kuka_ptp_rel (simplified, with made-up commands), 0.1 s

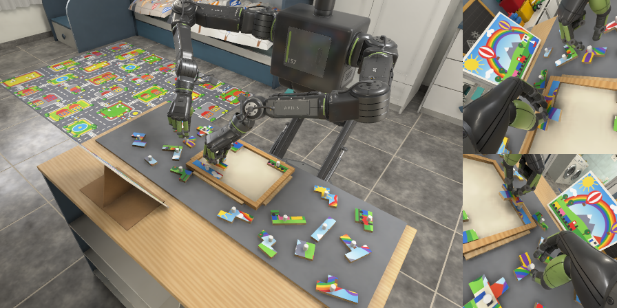R joints 101 62 -120 112 -114 35 -146, 480 -232 60, 0 0 -100, 87 49 0, 22, tips 15 29 124, 24 65 125, 6 65 125, -10 40 66, -21 39 59. L joints 91 19 -105 90 66 -44 41, 529 -39 73, 1 0 -100, -73 68 -1, 5, tips 15 -36 125, 23 -55 125, 6 -57 125, -10 -40 64, -22 -40 57. Torso joints 303. Base. Camera 1093 455 732, -60 -47 -65, -63 78 3

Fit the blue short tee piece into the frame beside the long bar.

R: GRIP(21.8)
L: PTP_REL {A1 -0.05, A2 0.03, A3 -0.02, A4 0.19, A5 -0.22, A6 -0.04, A7 0.25}
L: GRIP(0.0)
